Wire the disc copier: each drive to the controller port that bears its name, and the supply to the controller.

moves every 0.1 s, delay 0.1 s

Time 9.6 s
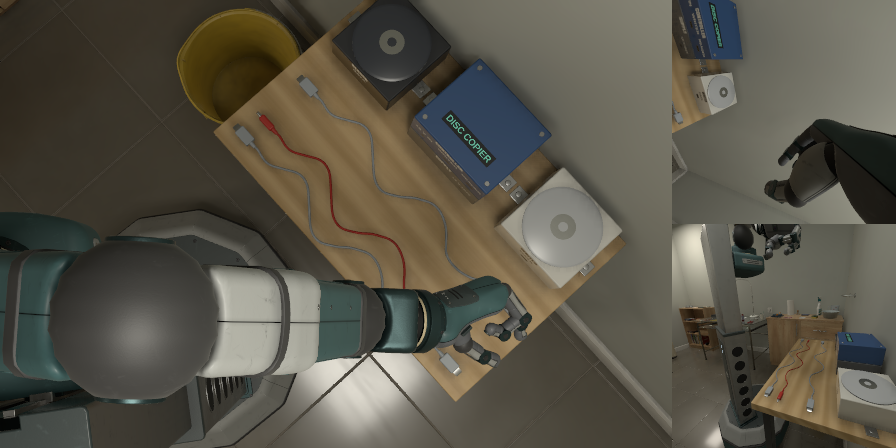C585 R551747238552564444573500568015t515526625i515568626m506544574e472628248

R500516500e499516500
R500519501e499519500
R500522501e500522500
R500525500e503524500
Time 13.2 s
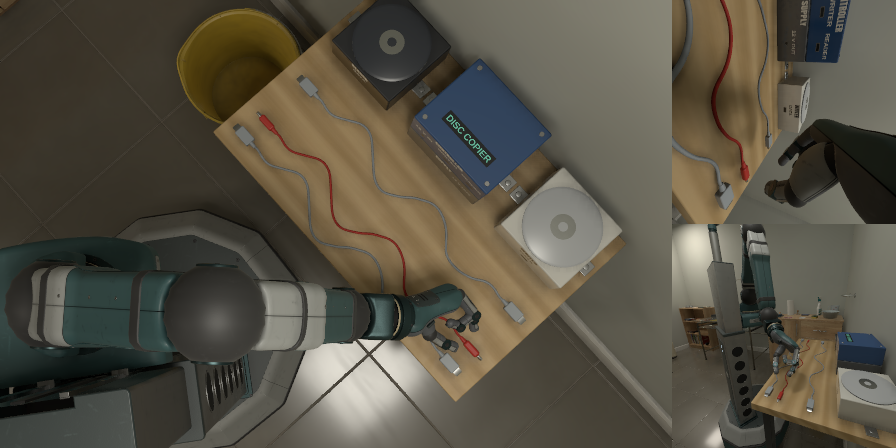C585 R551828238552564444573500568015t515526625i515568626m506544574e473708248

R500512500e496513500
R500508500e498508500
hold
hold
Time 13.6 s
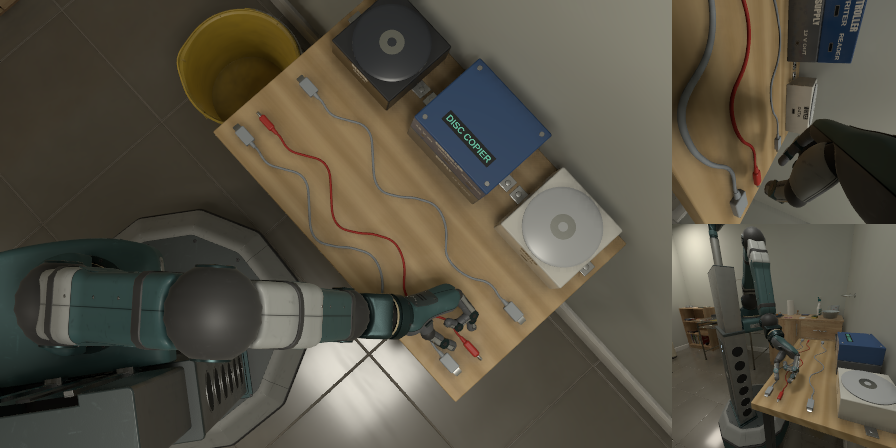C585 R551833238552564444573500568015t515526625i515568626m506544574e472714248

hold
hold
R504505496
R508509492500501500500
R509512491500502500500
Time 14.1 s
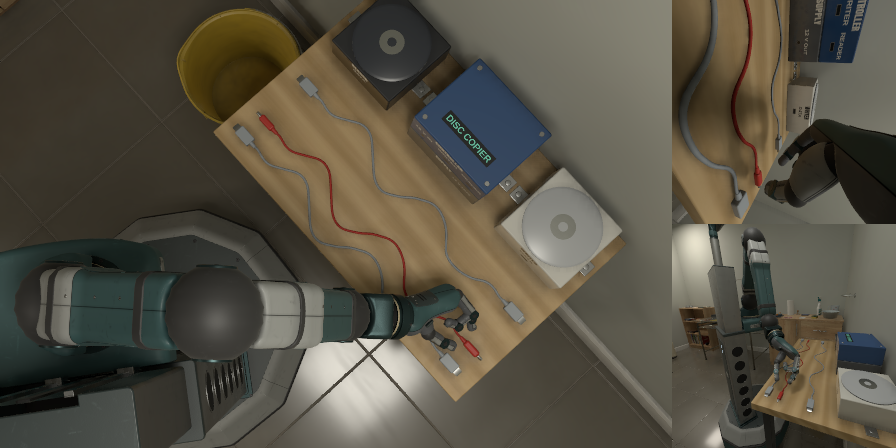C585 R552834238552564443574500568015t515526625i515568626m506544574e473715248

R508513492
R505512494500501500500
R503511496
R502508498
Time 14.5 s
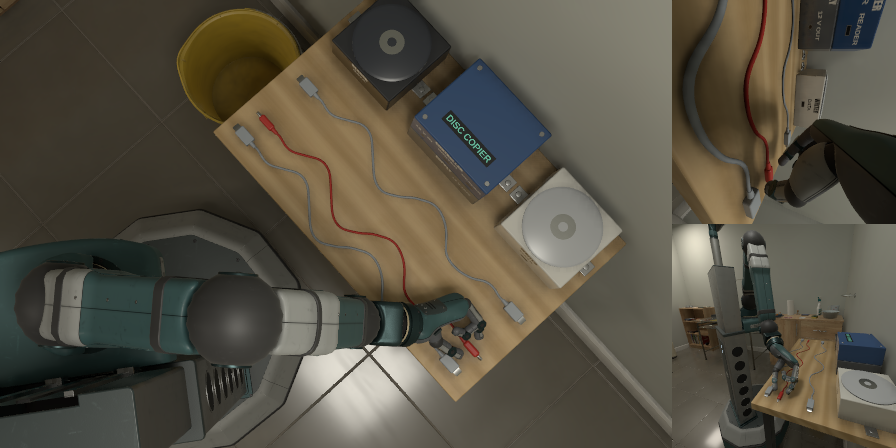C585 R555839234551564442575500566015t515526625i515568626m506544574e477720246

R501505499500500500500
R500502500
hold
hold
hold
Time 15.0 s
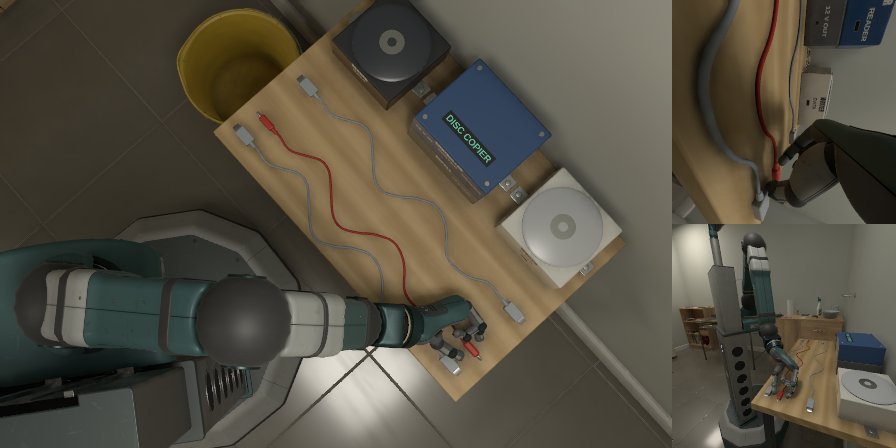C585 R556841234550564442575500566015t515526625i515568626m506544574e479721246

Rt500506500i500494500
hold
Rt500506500i500494500
Rt501505500i501493500
Rt500505500i501493500
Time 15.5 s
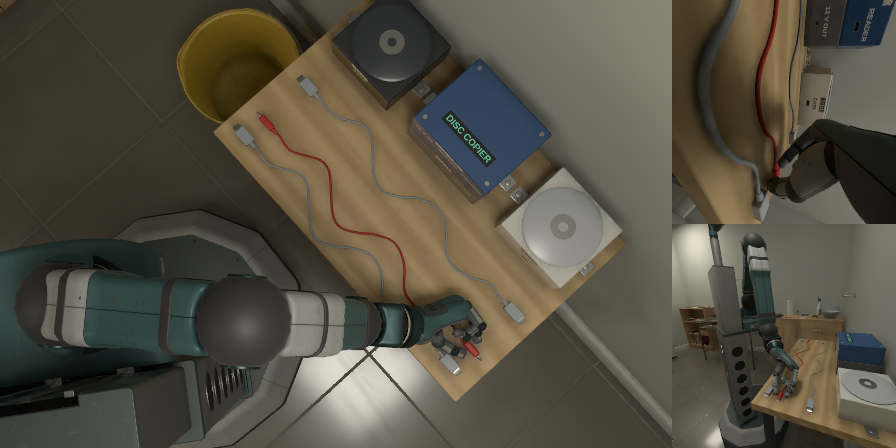C585 R556841234550564442575500566007t515531625i515563626m506544574e479721246

Rt500505500i501492500
Rt500505500i501492499
R500501499t500505498i501492497
Rt502513495i503484494m500500497
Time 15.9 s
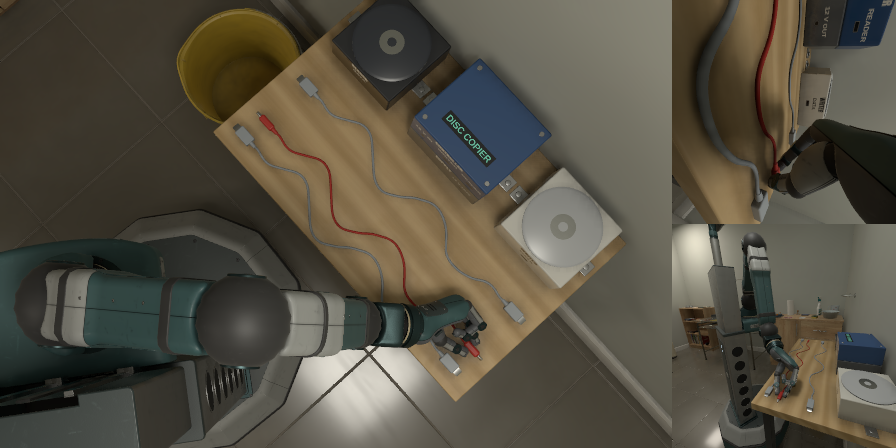C585 R556841234551564442575500566001t515535625i516558627m506544574e479721246

Rt503522491i505477490
R500498499t503524490i505476489m500500497
R500492499i505475489m500500497
R500483501t502520493i504478491m500500497
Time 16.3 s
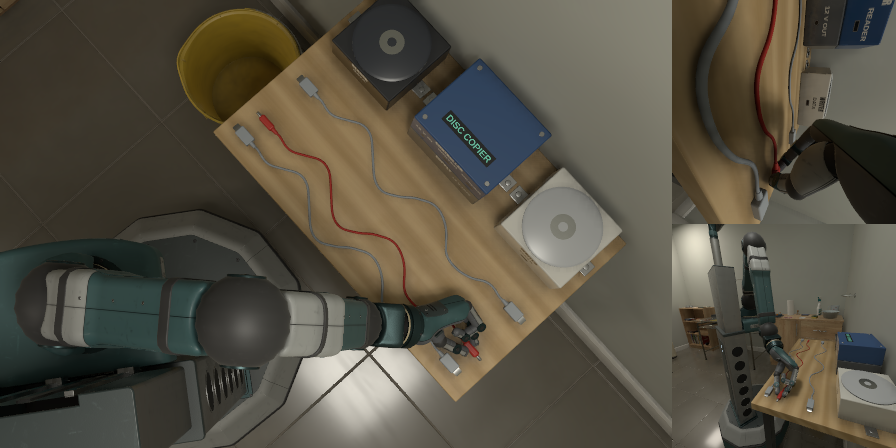C585 R556840234550564442575500566000t515536624i516557626m506544571e479721246

R499476505500499500500t502513496i503485495m500500497
R498471514500497500500t501510497i502488496m500500497
R496466525500495500500m500500497
R495465534500493500500m500500497
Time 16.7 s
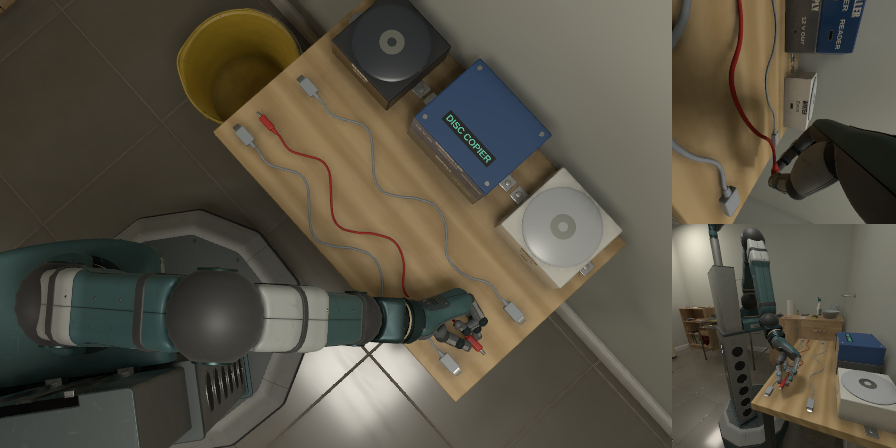C585 R555830238552564444573500568000t515535624i517557626m506544568e472714247

R494466538500492500500t502512496m500500497
R495472535500493500500m500500497
R496479528500494500500t502514495i502485494m500501498
R498487519t502512496i502487495m500501498
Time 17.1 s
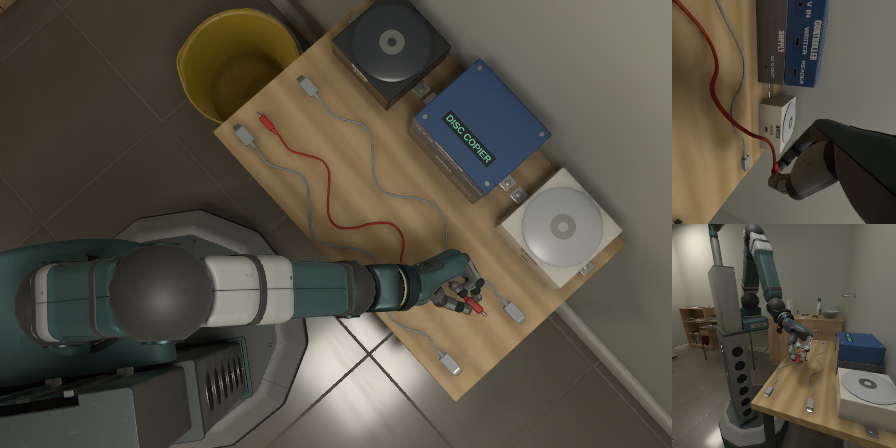C585 R553816252558564449566500575000t515535624i516557626m506544564e461705253

R499494509i502488496
hold
R500500501500500500500
hold
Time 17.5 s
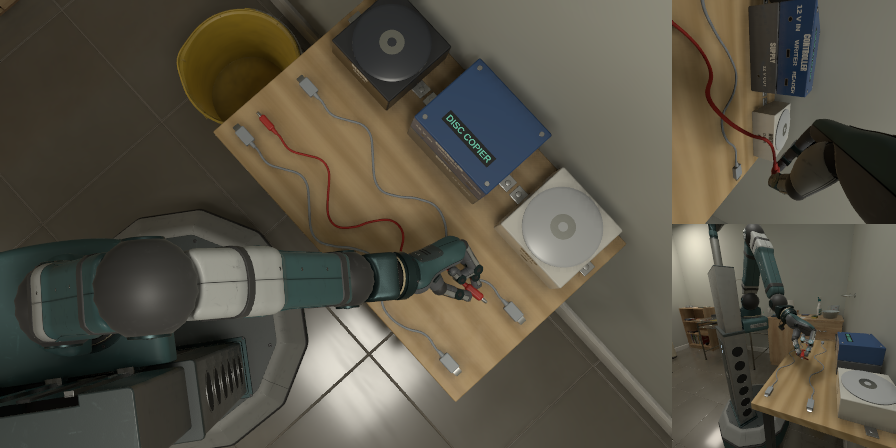C585 R553814256559564451564500577001t515535624i516557626m506545563e457703254

hold
R500501499 B500500501
B496500505
R500500500 B489500513
B480500523
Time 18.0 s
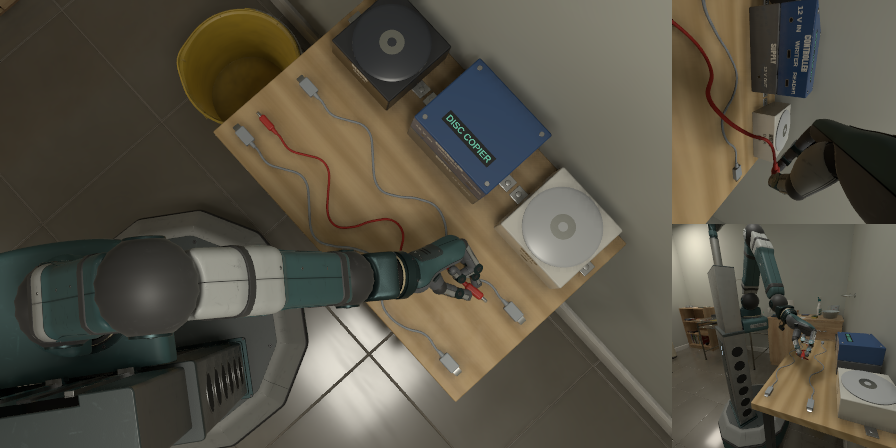C585 R553814256559564451563500577001t515535624i516557626m506545563e458703254

B472499533
R500500500 B464499542
B458498549
R500500500 B451497556
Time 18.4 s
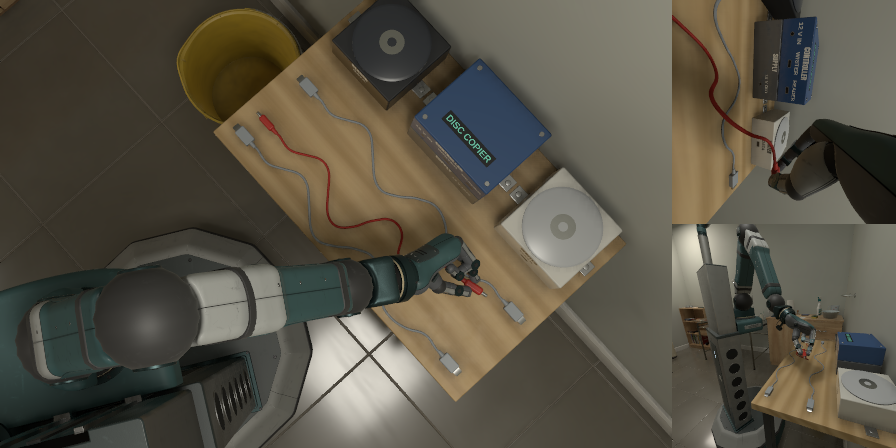C585 R552814258564564457555500583001t515535624i516557626m506545563e458703247

B445497563
R500500500 B440496567
B436496574
R500500501 B432495578
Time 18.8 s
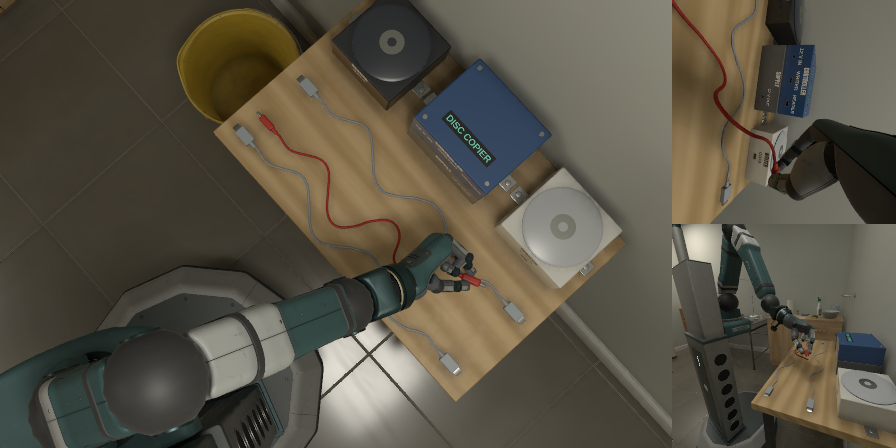C585 R551814260571564471538500593001t515535624i516557626m506545563e460703232

R500500500500500500500 B430495580
B428494582
B428494582
B428494581
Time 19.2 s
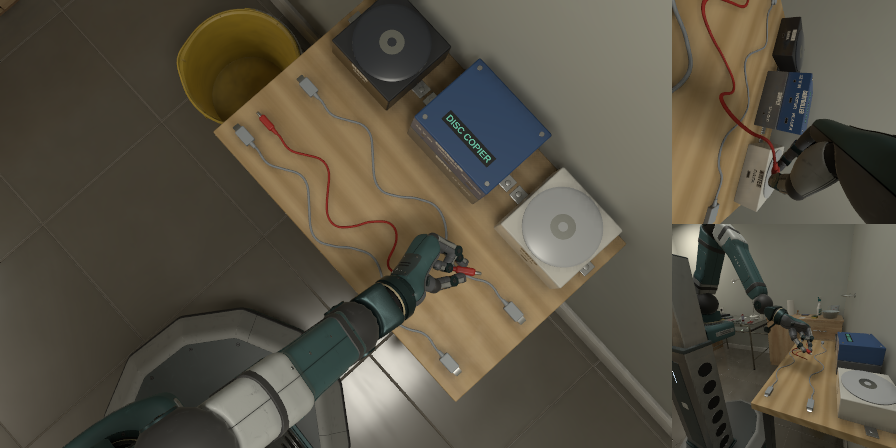C585 R549814263576564489514500599001t515535624i516557626m506545563e467703214

B430494579
B432495577
B436495573
B440495568
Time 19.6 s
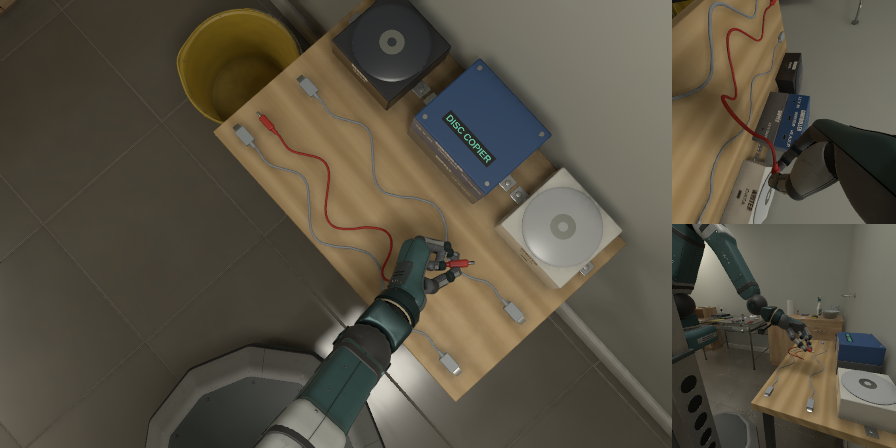C585 R546814265576564507491500600001t515535624i516557626m506545563e479703198

B445496562
B450497554
R500500501 B457497548
Rt503511497 B464498541
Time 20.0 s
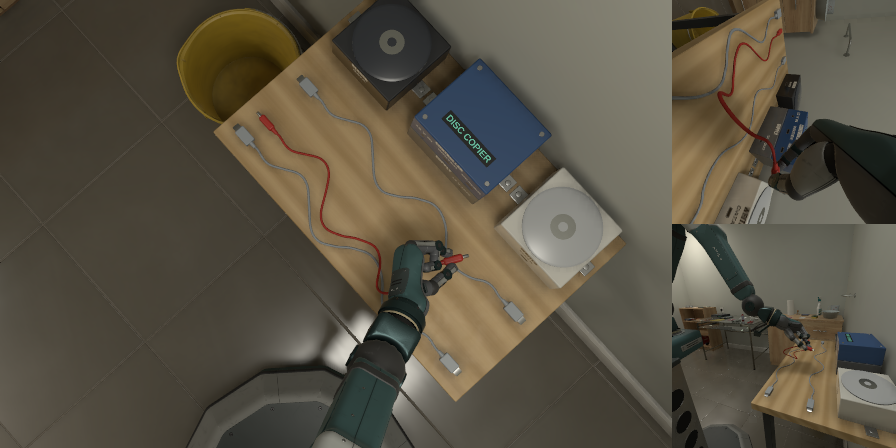C585 R544814266574564521473500596001t515535624i516557626m506545563e491703187

B471498531
R500500500 B479499522
B488499513
R500500500
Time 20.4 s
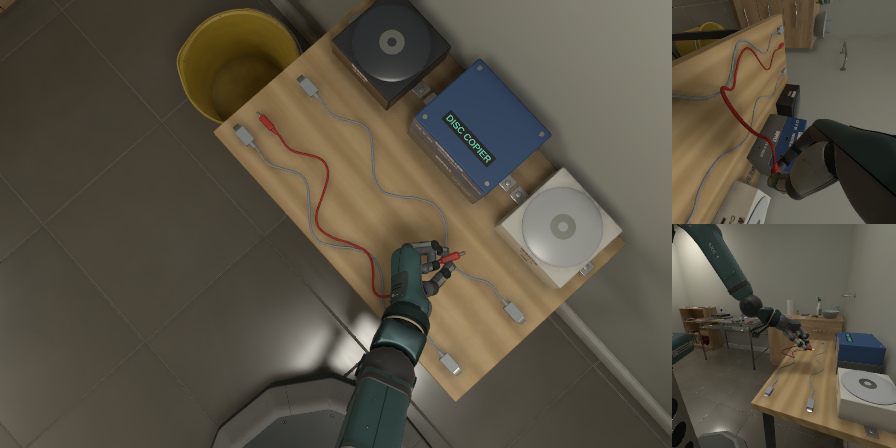C585 R544814266572564527464500593001t516535624i516557626m506545563e498703183

hold
hold
hold
hold
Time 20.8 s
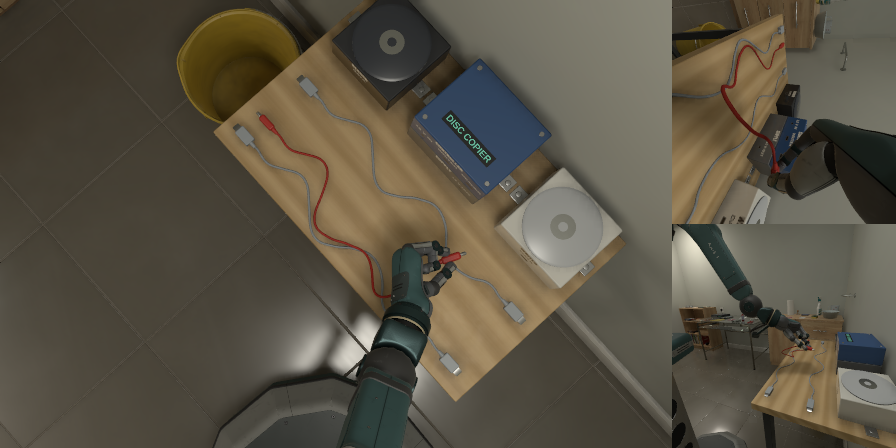C585 R544814266572564527464500593001t516535624i516557626m506545563e499703182

hold
hold
hold
R500500501 B500500500
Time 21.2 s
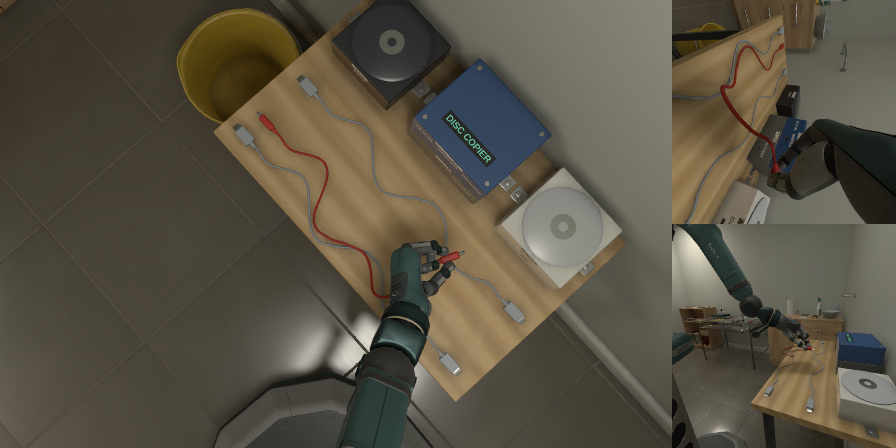C585 R543814266572564528464500593001t516535624i516557626m506545563e499703182

R498503504497498498500
R497507508493495496500
R495510512490492495500
R494512515489490494500
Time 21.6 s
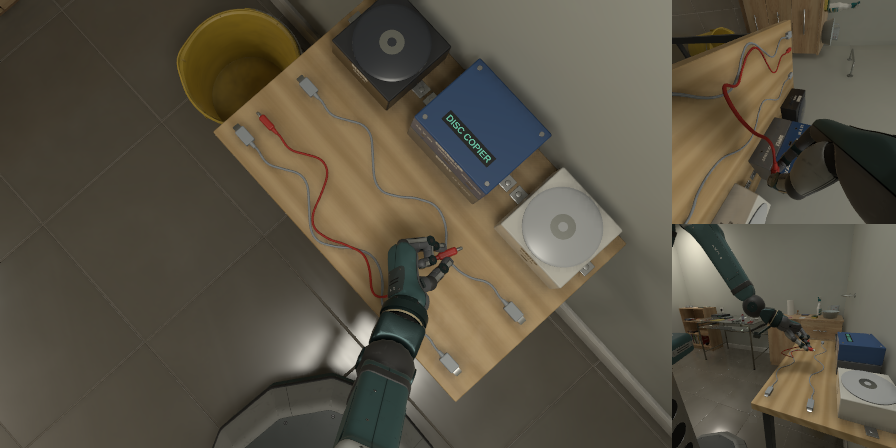C585 R543816269573563527459508591001t516535624i516557626m506545563e499704184

R494513516488489494500
R494513516488489494500
R494513515489489494500t501513496i502487495
R493514516489488494500
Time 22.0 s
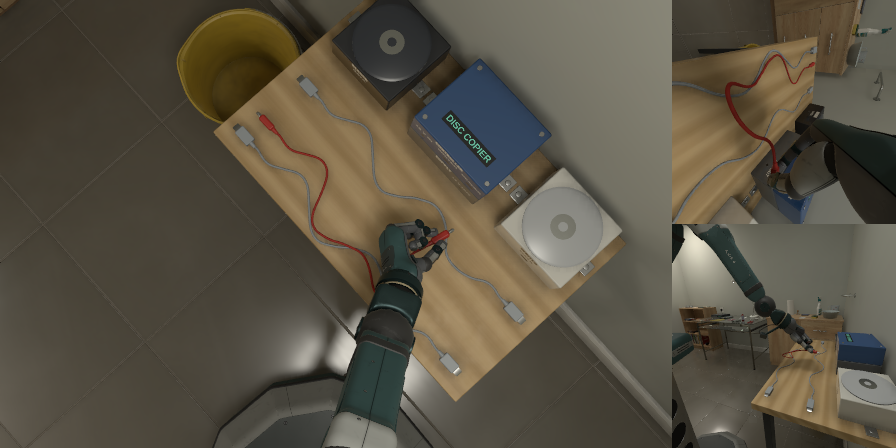C585 R541821275574561528447527581001t516535624i516557626m506545563e499708189

R493515517489488494500t501512497i502488496
R495518517489489494500t501513496i502487495
R500524517491491496500t501512496i502488496
R505528517493494497500
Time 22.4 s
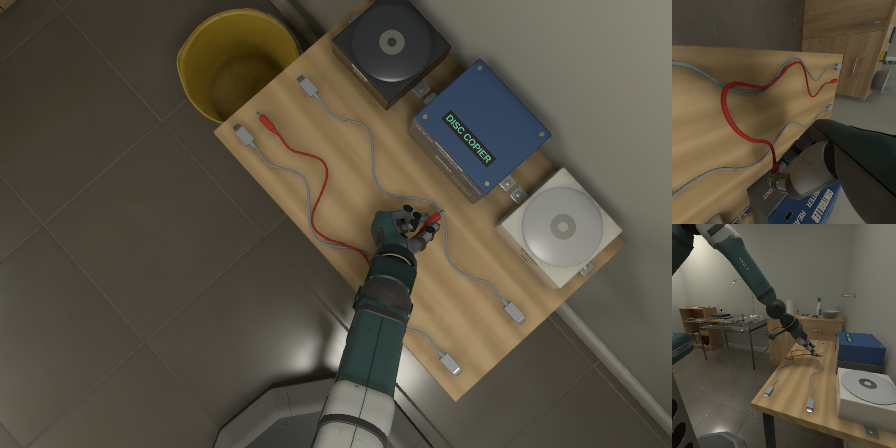C585 R539829282574559530438544565001t516535625i516557626m506545563e500713196

R510523516t501514495i502486495
R512513514t501513496i502487495
R511505510501501500500t501511497i502488496
R509501507
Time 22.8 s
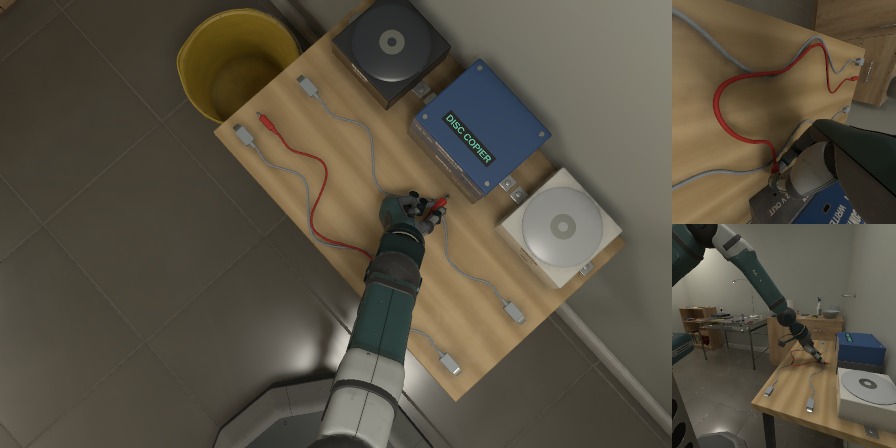C585 R543837289575559530437548561001t516535624i516557626m506545563e503722204

R505500504500501500500
hold
hold
hold
R501499501502503502500
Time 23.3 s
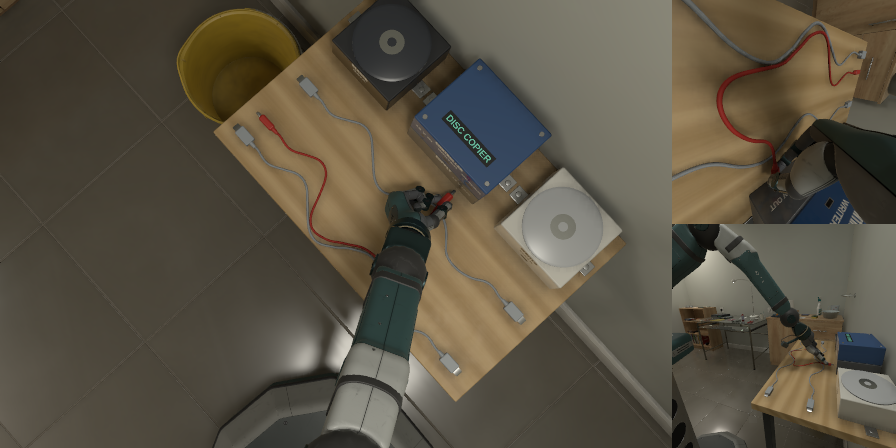C585 R545837290575559529438548562001t516535625i516557626m506545563e504724205

R502499502504506504500
R502500502503505503500
R502500502
R502500502
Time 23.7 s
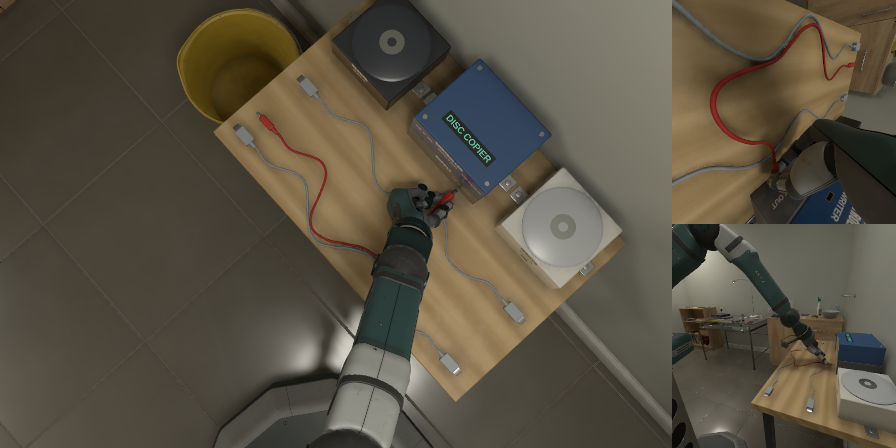C585 R546837291574561527440544567001t516535625i516557626m506545563e504724205

R502500502
R502500502
R503500502
R503500502500499499500
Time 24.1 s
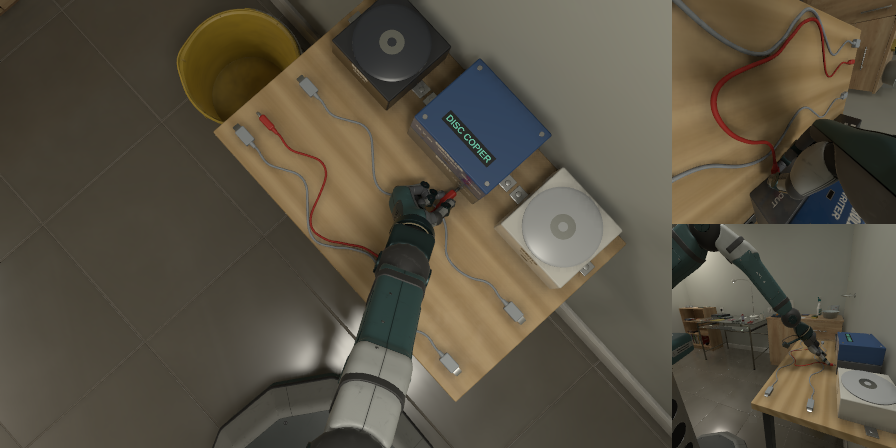C585 R547837292575561527440544567001t516535625i516557626m506545563e505724206

R503500502500498498500t502513496i502487495
R503500502500498498500t501515495i502484494
R503500503500498498500t501518494i503482493
R503500503t501520492i503481492
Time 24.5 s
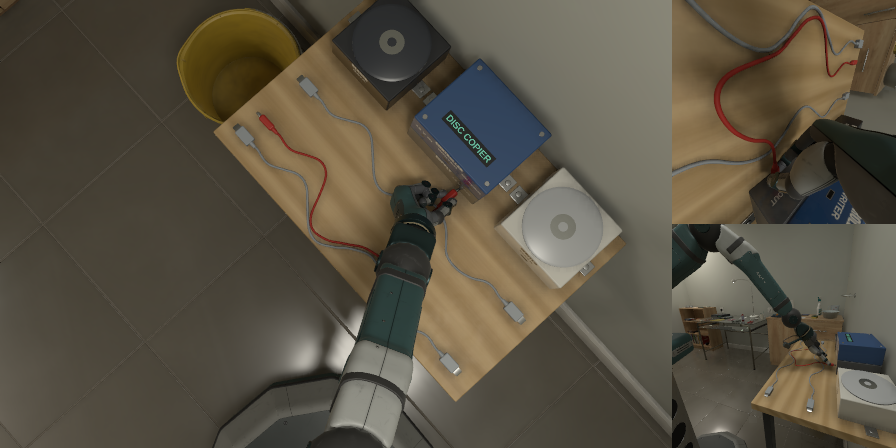C585 R547837292575560528440545566001t517535625i516556626m506545563e505725206

Rt501522491i504479491
R503500502500500500500t502524490i505476489
hold
Rt501523491
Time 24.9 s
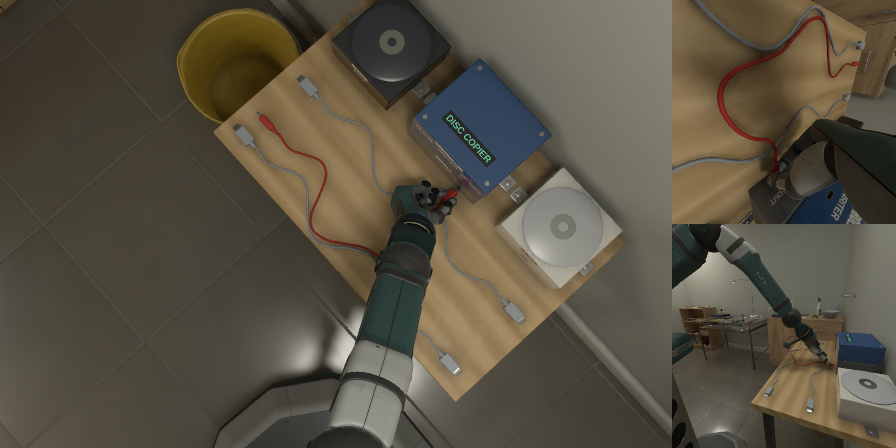C585 R547837292575559529439546565000t517536624i516556626m506545563e505725206

R503499503
R504498504
R504499505
R502501505
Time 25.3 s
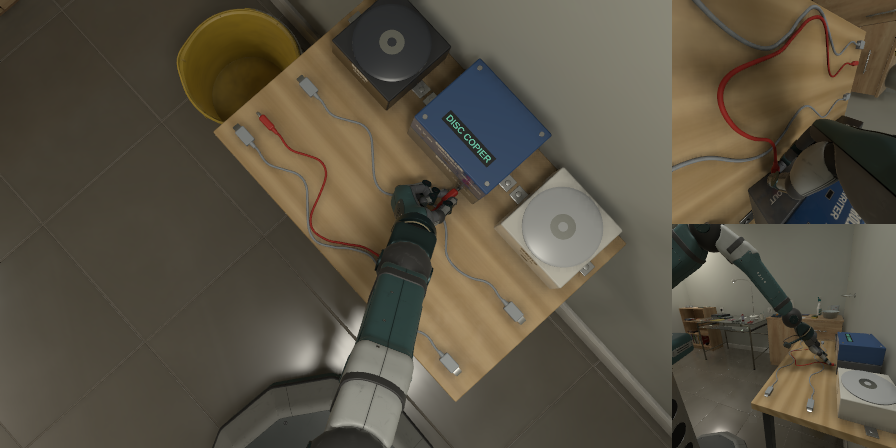C585 R547837293575559529439546565000t517536624i516556626m506545562e505725206

R502503504
R504504503
R505503502500500499500
R506501501
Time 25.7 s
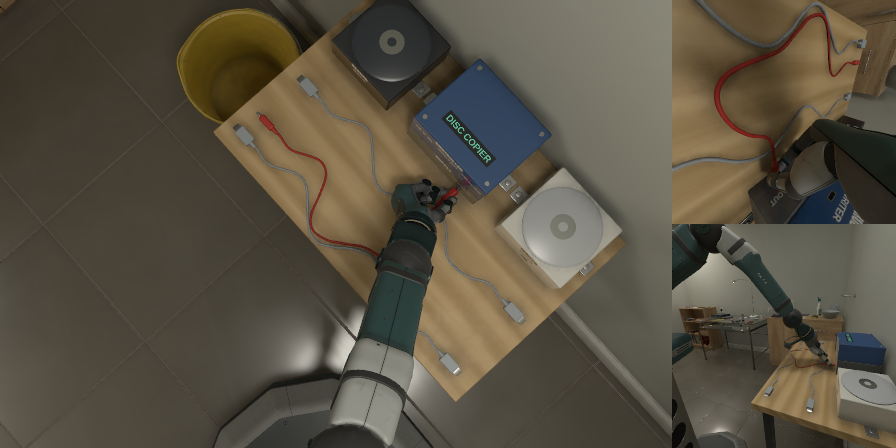C585 R548838293575559528439546565000t517536624i516556626m506545563e505726206

R506498501
R505496502
R504495504
R503496505
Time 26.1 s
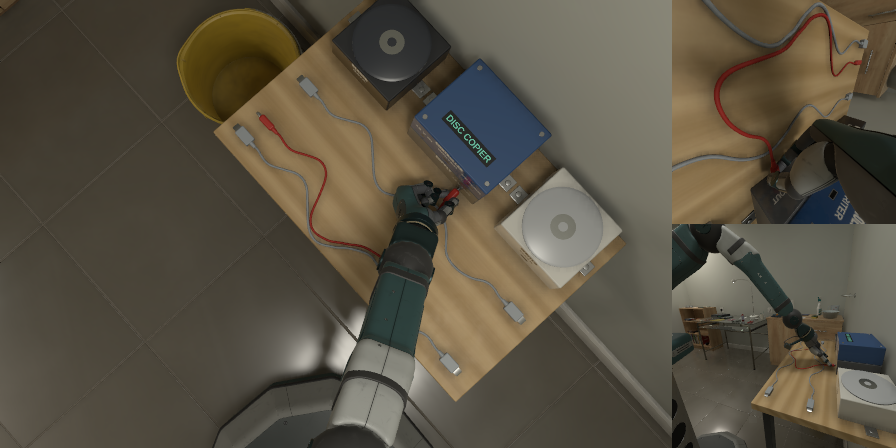C585 R548837292576559528440546565000t517536624i516556626m506545563e506725206

R503499505
R504501504t500523491
hold
hold
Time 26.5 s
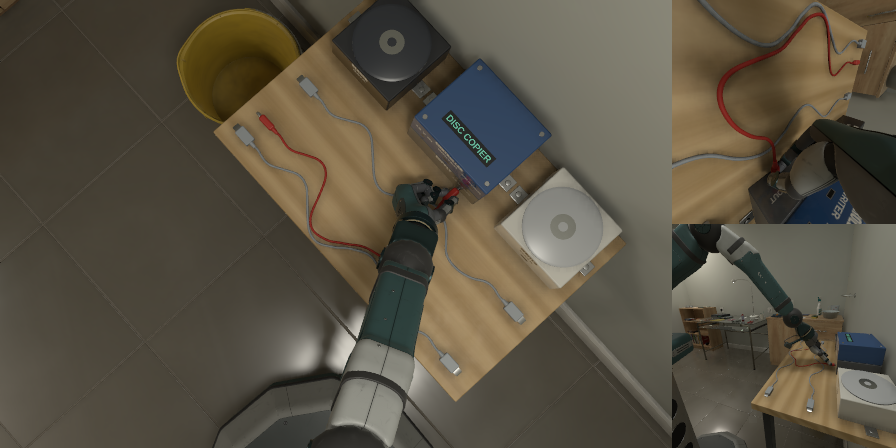C585 R548837293576559528439546565000t517536624i516556626m506545563e505726206

R504500504
hold
hold
R504498504
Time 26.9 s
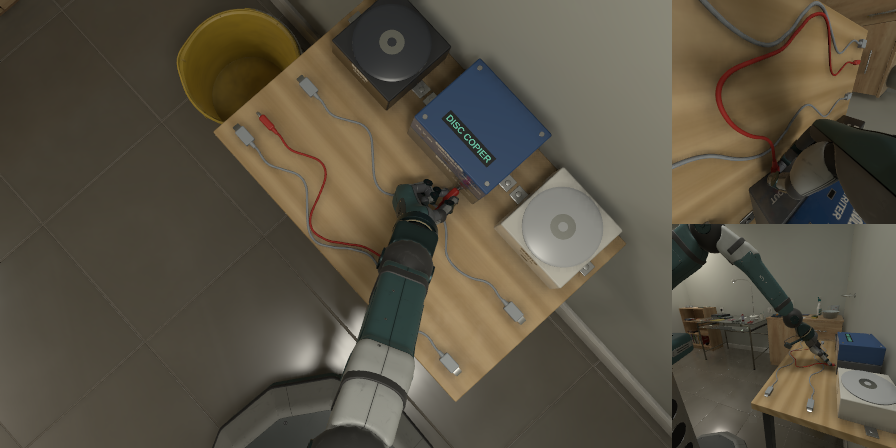C585 R548837293576559528439546565000t517536624i516556626m506545563e505726206

R503496504501501500500
R502498505t499523491
R502500506
R503503505
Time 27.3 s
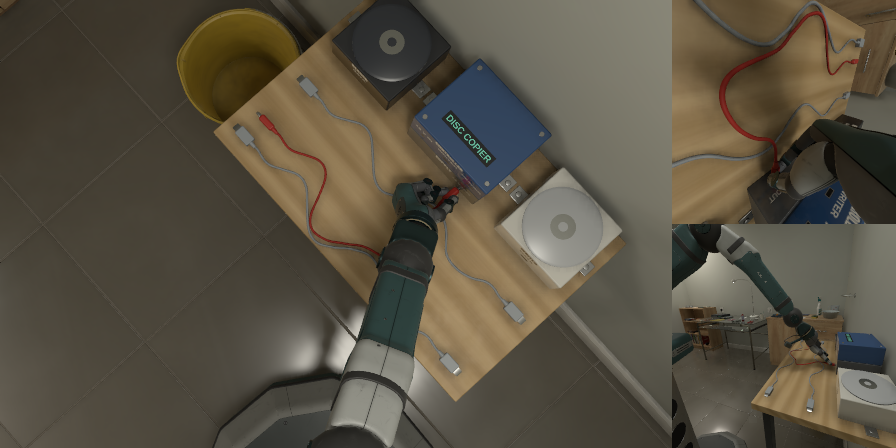C585 R548837293575559528440546565000t517536624i516556626m506545563e505725206

R504504504
R505503502
R506501502
R506499502
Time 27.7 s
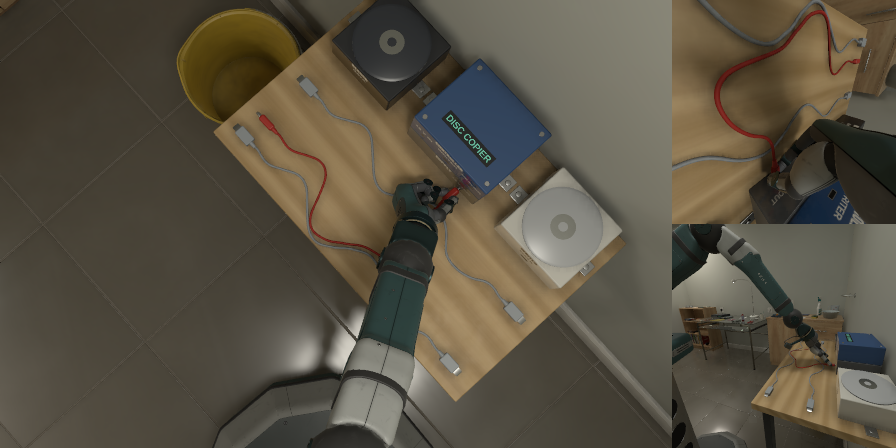C585 R548837293575559528440546565000t517536624i516556626m506545563e506726206

R506497503
R505496504
R503496505
R503499505
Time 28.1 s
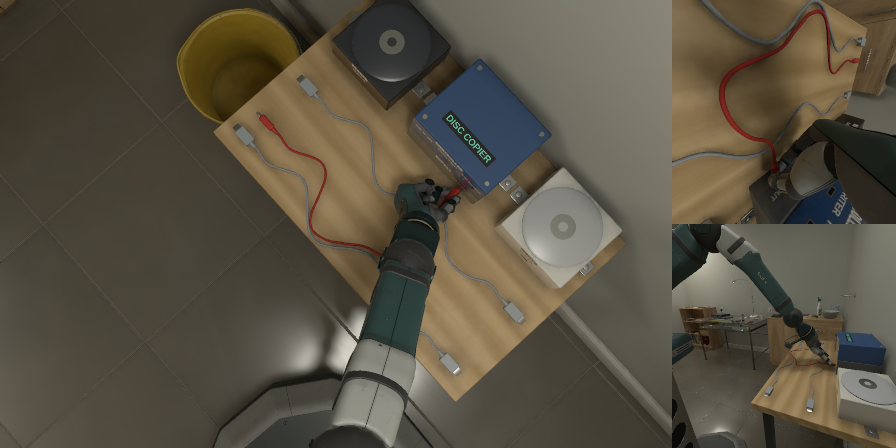C585 R549837293576559528440546565000t516536624i516556626m506545563e506725206

R503501504
R504501504
hold
hold
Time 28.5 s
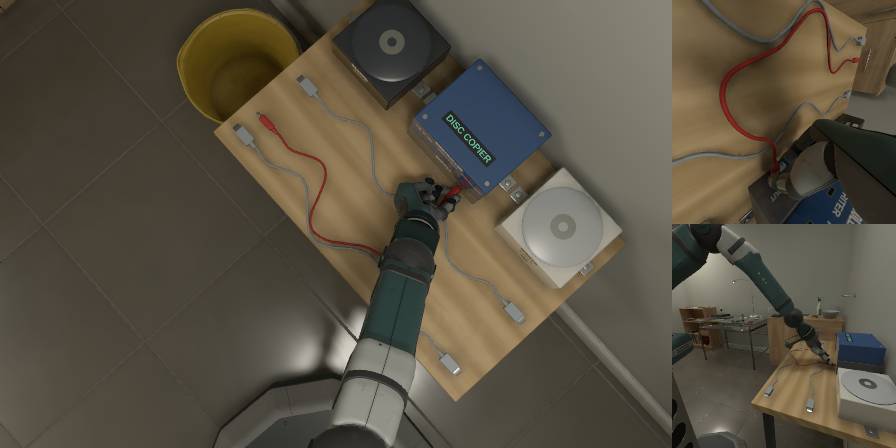C585 R549837293576559528440546565000t516536624i516556626m506545563e506726206

hold
R501500502501503502500
R499500500502505504500
R498499499502506505500
R497499498502506505500
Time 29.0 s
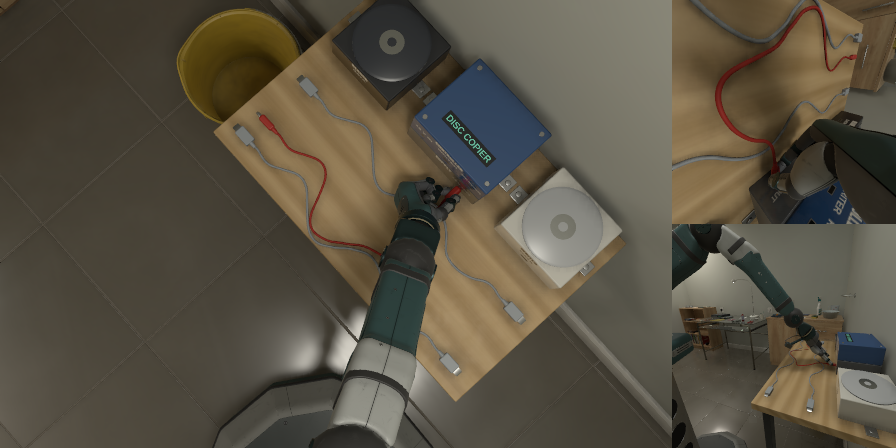C585 R549837293575561526441543568000t515536624i516556626m506545563e506726206

R497499498t501517494i503482493
R497499498501501501500t502519493i503480492
Rt503522491i504478490
R497500499t504524491i502476489
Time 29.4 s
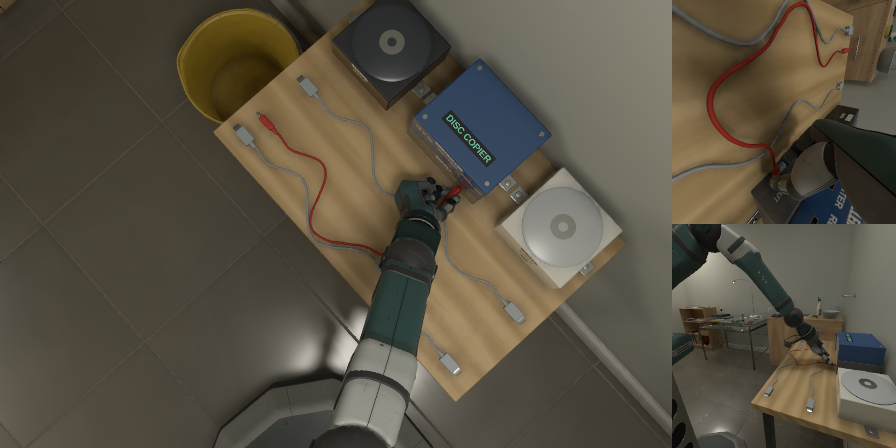C585 R548837293573564523443539572000t512536624i518556626m506545562e506725206

Rt507523491
R498499500t510523491
R500500500
hold
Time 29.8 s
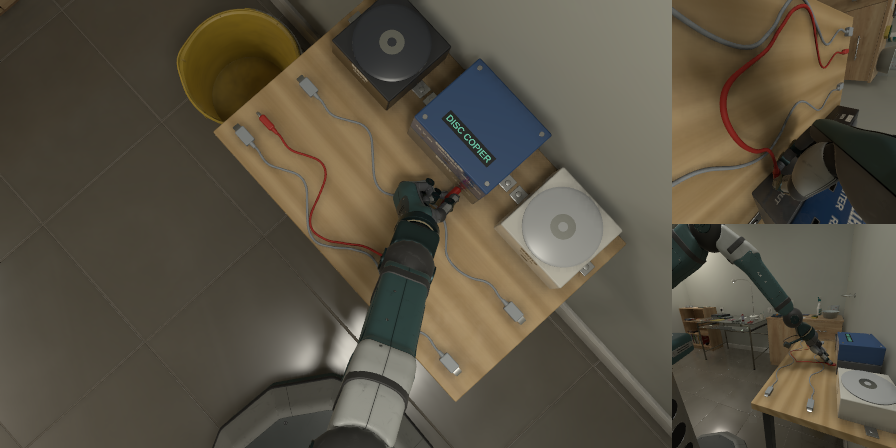C585 R548837292573564523443539572000t508536623i518554626m506545562e505725206

Rt512523491
hold
Rt510518494i501483493
Rt503506499i500494498
Rt500499500i500501500
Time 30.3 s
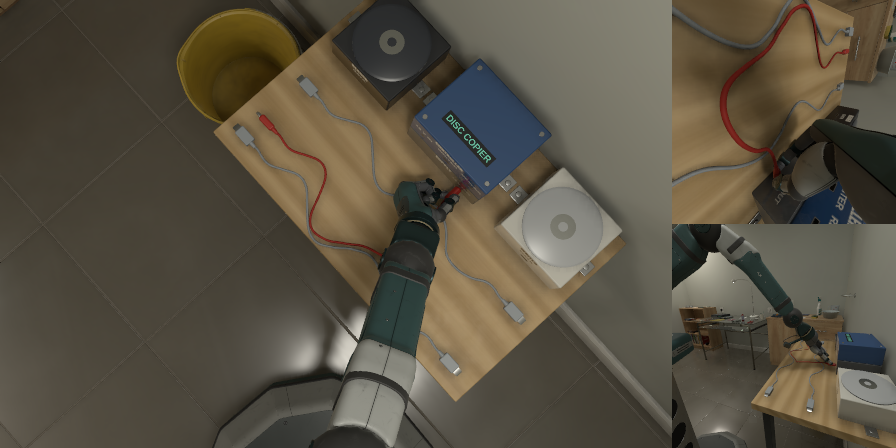C585 R548837292573564523443539572000t509536624i518555626m506545562e505725206

Rt500497500i500503500
Rt500495500i500505500
Rt504488500i499513499m500499505
R500500500t506490500i498511499m500499506
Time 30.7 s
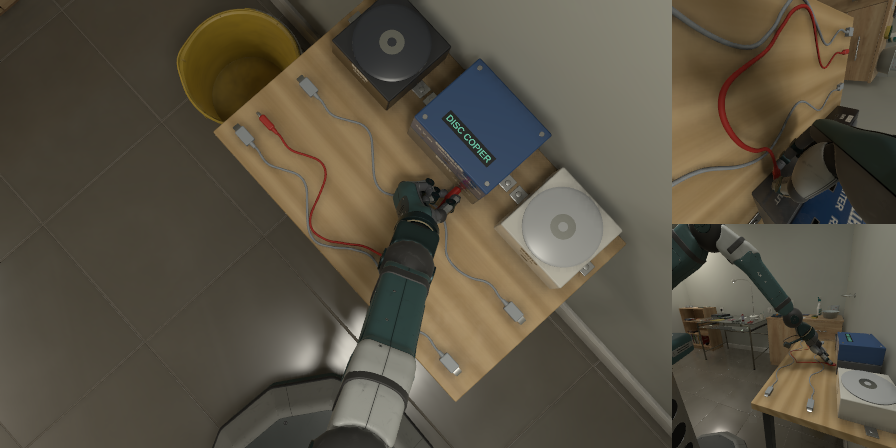C585 R548837292573564524443539572003t508533624i518558626m506545562e505725206

Rt505495500i497507499m500500506
Rt503500500m500500506
Rm500500506
R499499500i500499500m500499504
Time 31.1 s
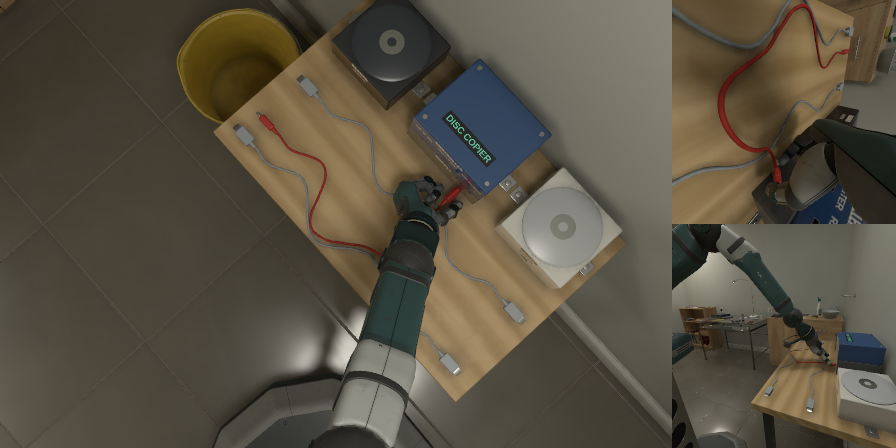C585 R548837292573564523443539572016t514525624i515569625m506544569e505725206

R494495498500499500500m500500502
R488489497t501500500m500500501
R481484496501499502500
R476480496502501504500
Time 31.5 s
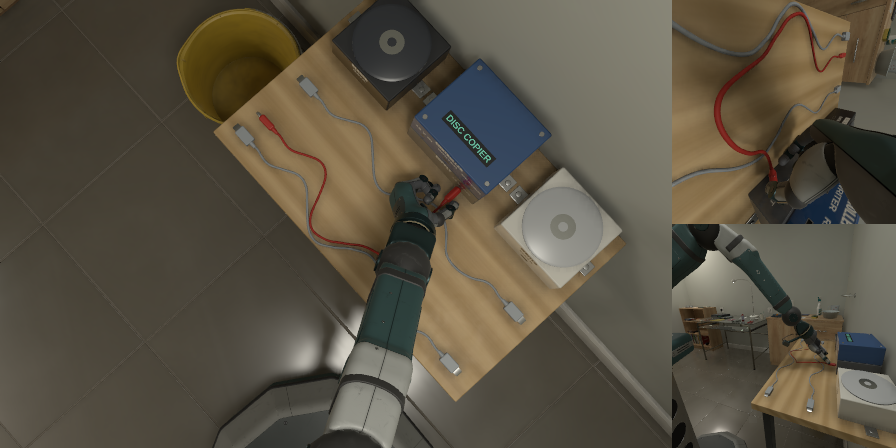C585 R545835292573564524442539572015t514526624i515568625m507543573e504723205

R470476499504506509500
R465473504507512515500
R465474509509517519500
R466477511510519522500
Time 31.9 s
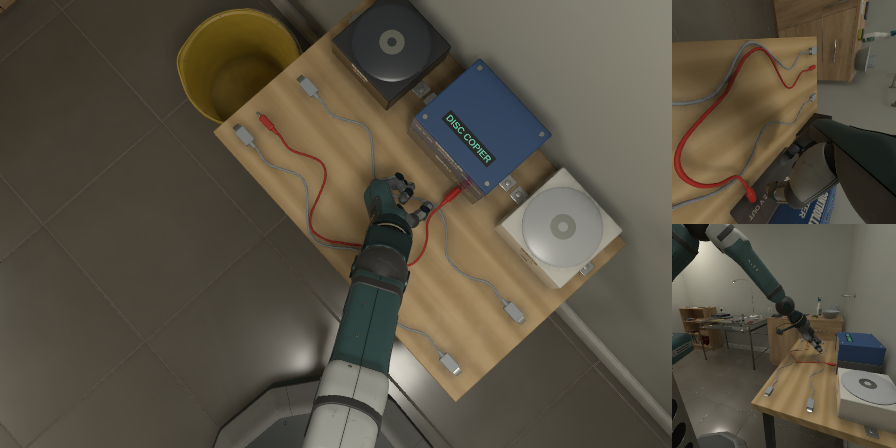C585 R533825292567571523445527579015t515526624i515568625m507543574e498716199

R468478511510519522500
R469478511510519522500
R469479511509518523500
R469480511509518523500
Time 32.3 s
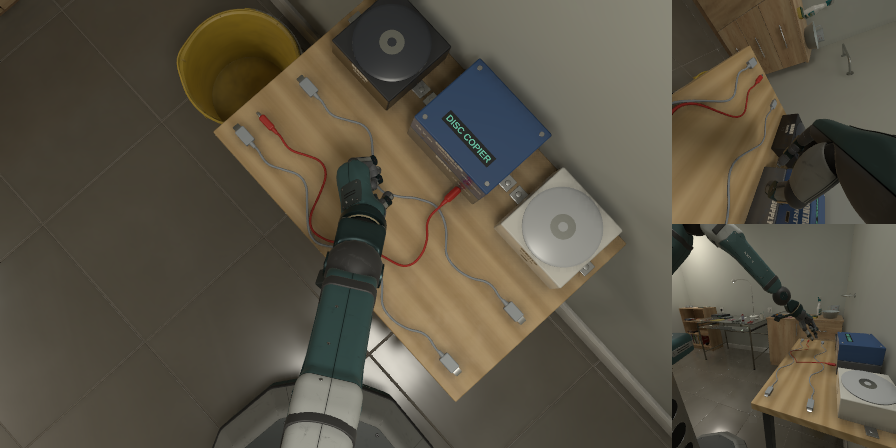C585 R519816296547587518465499594015t515526624i515568625m507543574e493711196

R470482511508518524500
R473486510508518524500
R477493509508518524500
R480500508508518524500
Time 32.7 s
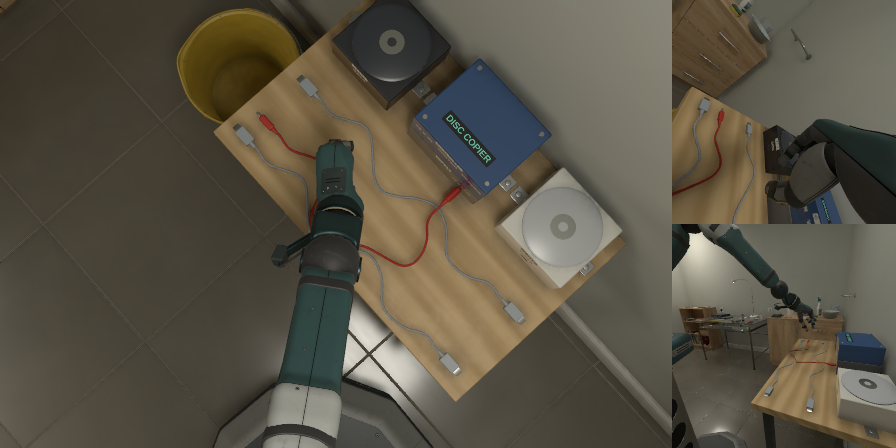C585 R506809300520596520494480598015t515526624i515568625m507543574e489709193

R482505508508518524500
R483508508507517524500
R485511507507517524500
R486513507507517525500
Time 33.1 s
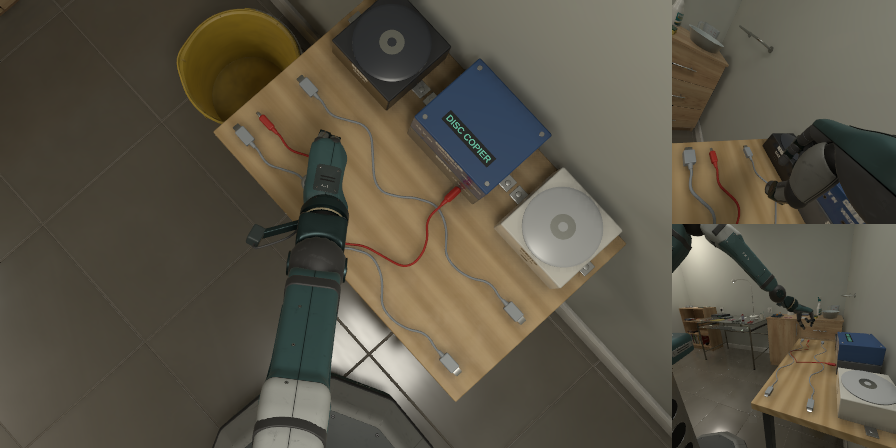C585 R497810304492595529528474592015t515526624i515568625m507543574e488710196

R486514507507517525500
R486514507507516525500
R486517507507515526500
R486520509506515526500
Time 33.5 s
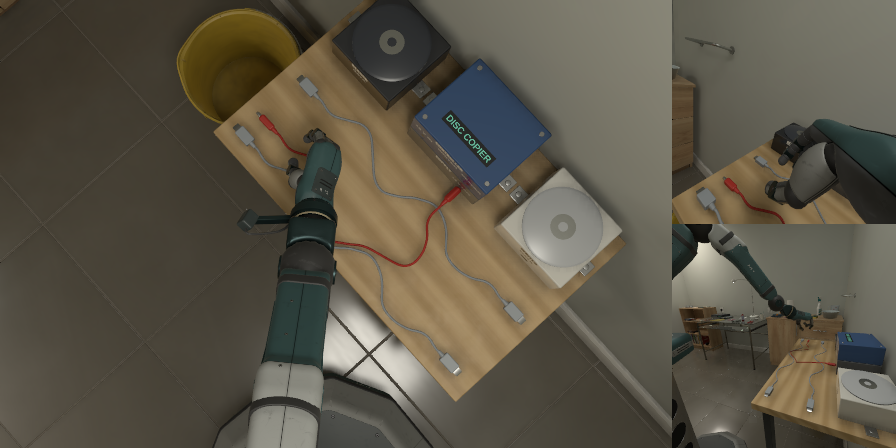C585 R490816308467584543558481580015t515526624i515568625m507543574e487714201

R486527512505512523500
R487533515504509518500
R491532514503505511500
R496526511
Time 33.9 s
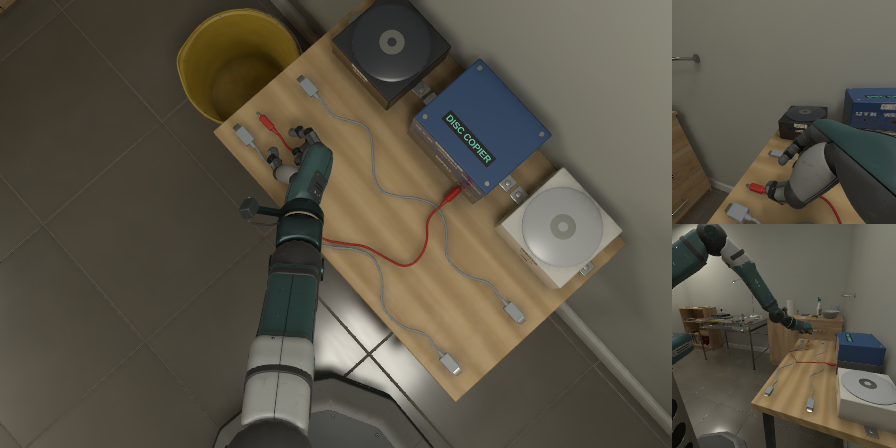C585 R483826313451567556574498567015t515526624i515568625m507543574e485724210

R499514506
R500505502
hold
R500500499
